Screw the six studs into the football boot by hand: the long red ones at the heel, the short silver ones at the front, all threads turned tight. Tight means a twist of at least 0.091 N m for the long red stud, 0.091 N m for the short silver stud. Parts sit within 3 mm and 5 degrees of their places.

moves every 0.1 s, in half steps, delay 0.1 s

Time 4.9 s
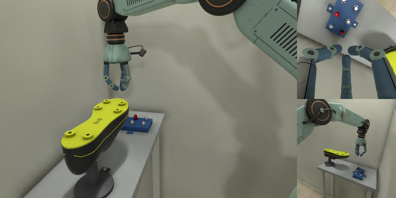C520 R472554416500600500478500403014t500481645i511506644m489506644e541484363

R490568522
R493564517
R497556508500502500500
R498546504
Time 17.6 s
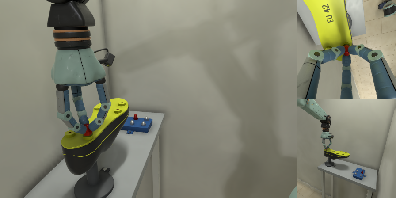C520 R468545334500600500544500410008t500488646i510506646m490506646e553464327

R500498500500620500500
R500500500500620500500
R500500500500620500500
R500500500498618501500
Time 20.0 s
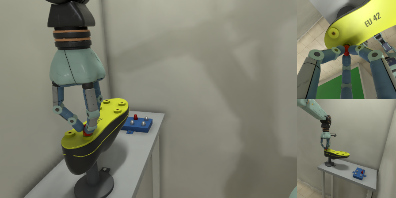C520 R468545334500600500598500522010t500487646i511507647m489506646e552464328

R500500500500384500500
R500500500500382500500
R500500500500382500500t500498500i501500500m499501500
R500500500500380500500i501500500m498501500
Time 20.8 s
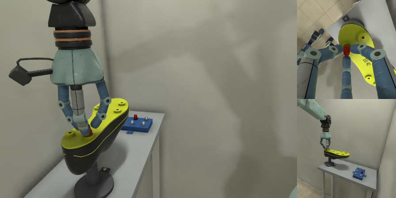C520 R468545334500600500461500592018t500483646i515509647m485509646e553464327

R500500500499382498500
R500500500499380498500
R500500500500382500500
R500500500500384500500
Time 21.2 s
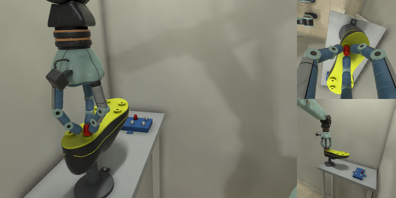C520 R468545334500600500404500527018t500483646i515509647m485509646e553464328

R500500500500380500500
R500500500500380500500
R500500500502382499500
R500500500502382499500
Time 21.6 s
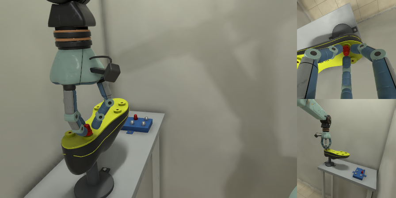C520 R468545334500600500419500441018t500483646i515509647m485509646e553464328

R500500500500382500500
R500500500500382500500
R500500500500382500500
R500500500500382500500
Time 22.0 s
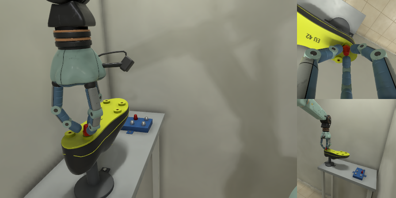C520 R468545334500600500496500400018t500483646i515509647m485509646e553464328

R500500500500382500500
R500500500500380500500t500504501i495497500m503498501
R500500500500380500500
R500500500500390500500t500505500m504498500
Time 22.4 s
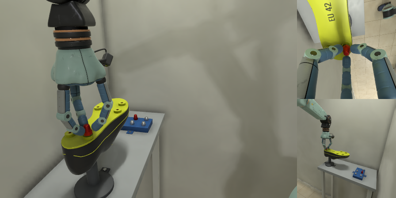C520 R468545334500600500575500434015t500485647i513508647m486508647e553464328

R500500500500432500500t500506500m505497500
R500500500501476502500t500501499i500499499m505497499
Rm502498500
R500500500500500500500t500506497i493495496m506496496
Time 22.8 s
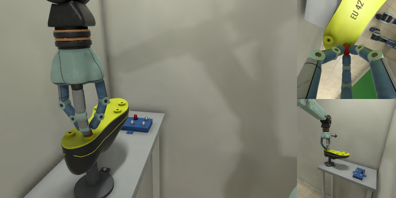C520 R468545334500600500596500471010t500487648i511507647m489506647e553464328

Rt500511495i488493494m510495494
R500502500500508500500i487493493m511494493
R500500500500550500500i488493494
R500500500500596500500
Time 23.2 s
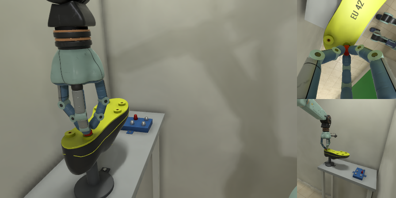C520 R468545334500600500593500464008t500488647i510506646m490506647e553464328

R500500500500614500500t500510495i488493493
R500500500500618500500t500511494i486492492m512492492
R500500500500620500500t500512494i485491491m513491491
R500500500500618500500t500513494i484491491m514491491
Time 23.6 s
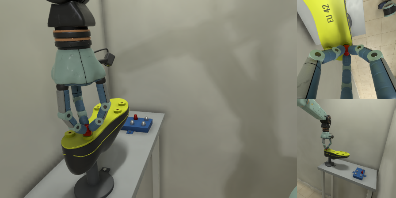C520 R468545334500600500534500406007t500488647i510506647m490506646e553464328

R500500500500618500500
R500500500498618501500
R500500500498620501500
R500500500500620500500
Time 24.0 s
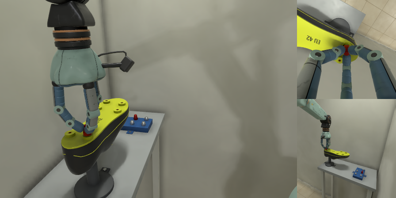C520 R468545334500600500447500415007t500489647i510506647m490506646e553464328

R500500500500620500500
R500500500500618500500
R500500500500618500500
R499500498500618500500
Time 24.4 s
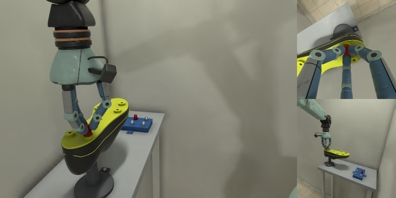C520 R468545334500600500401500489007t500489647i510506647m490506646e552464328

R500500500498618501500
R500500500500618503500
R500500500501620502500
R500502500500618500500
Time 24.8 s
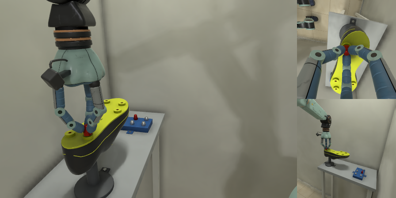C520 R468545334500600500429500571007t500489647i510506647m490506646e553464328

R500502500500620500500
R500500500500618500500
R500500500500620500500
R500500500500618500500
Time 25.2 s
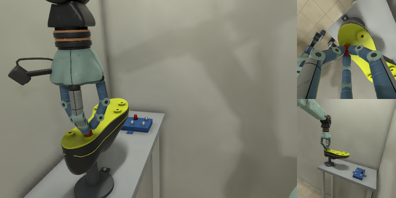C520 R468546334500600500512500599007t500489647i510506647m490506646e552464328

R500500500500618500500
R500500500501620502500
R500500500501620502500
R500500500500612500500t500510495i488493493m511492493
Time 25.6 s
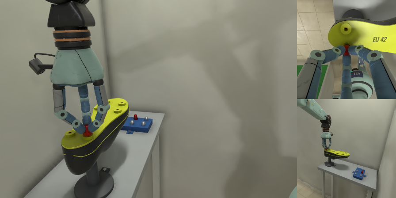C520 R468546334500600500585500553007t500489647i510506647m490506646e553464328

R500500500500568500500t500503499i496498498m504497498
R500500500500514500500t500499500i501501500m499501500
R500502500500452500500t500497500i503502500m497502500
R500502500500404500500t500495500i504502500m496503500
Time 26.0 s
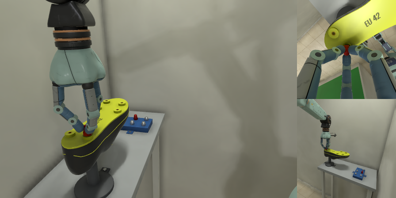C520 R468545334500600500598500522010t500487647i511507647m489507647e553464328

R500500500500384500500t500494499i505502499m495503499
R500500500500380500500t500496500i503501500m497501500
R500500500500382500500t500499500
R500500500500382500500
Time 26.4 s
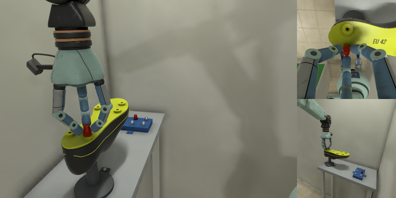C520 R468546334500600500547500588020t500482647i515509647m485509646e553464328

R500500500500382500500
R500500500502382499500i500499500
R500500500502382499500
R500500500499382498500
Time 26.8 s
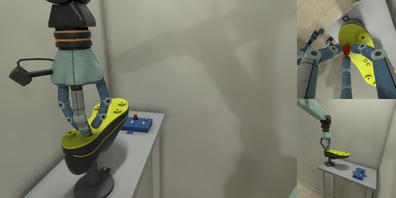C520 R468546334500600500460500592020t500482647i515509647m484509647e553464327

R500500500499382498500
R500500500500382500500
R500500500500382500500
R500500500500380500500
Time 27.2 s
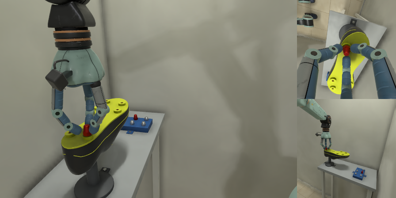C520 R468546334500600500404500527020t500482647i515509647m484509647e553464328

R500500500500382500500
R500500500502382499500
R500500500502382499500
R500500500500382500500
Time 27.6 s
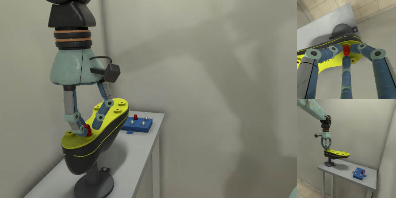C520 R468546334500600500419500441020t500482647i515509647m484509647e553464328

R500500500500382500500
R500500500500380500500
R500500500500380500500
R500500500500382500500
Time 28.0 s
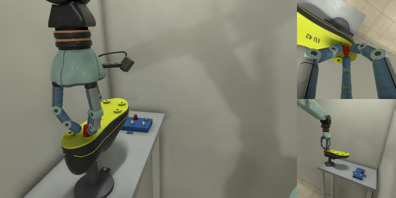C520 R468546334500600500485500401020t500482647i515509647m484509647e553464328

R500500500502382499500
R500500500502384499500t500506500i495497500m504498500
R500500500500382500500
R500500500500388500500t500506500i495497500m505497500
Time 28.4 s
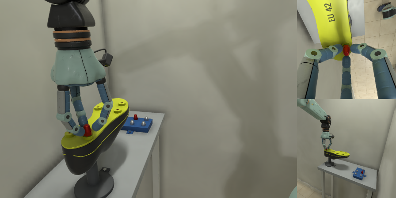C520 R468546334500600500575500434016t500485647i514508647m486508647e552464328

R500500500500432500500t500502499i494497499m505497500
R500500500500476500500i499500499m505497500
Rt500505497i495497497m504498497
Rt500510496i490494494m509495494
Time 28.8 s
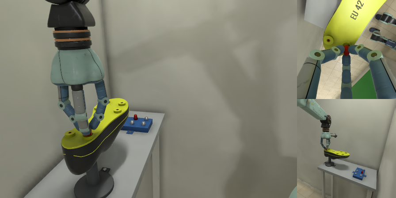C520 R468546334500600500596500471010t500487647i511507647m489506648e552464328

R500502500500510500500t500511495i488492493m511495493
R500500500500550500500
R500500500500594500500
R500500500500616500500i488493493m510493494
